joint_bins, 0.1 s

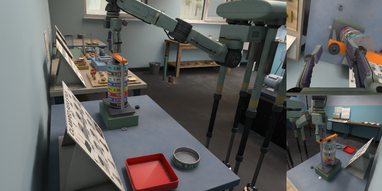R joints -5 112 83 35 82 112 129, 857 -157 368, 0 0 -100, -31 95 0, 56. Torso joints 616. Base. Camera 1114 874 525, -36 -86 -37, -93 37 5

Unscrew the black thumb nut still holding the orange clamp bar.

128 128 127 128 129 128 169 52 128 128 128 128
